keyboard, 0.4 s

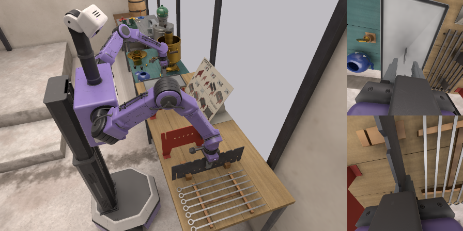R 151 930 641, -1 100 0, 30 0 -95, 7. L -102 888 1476, 0 100 0, 28 0 -96, 40. Base. Camera 991, -2 67 74, 100 3 0

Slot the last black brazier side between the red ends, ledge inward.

R> a9 r63 w4 q2 x7
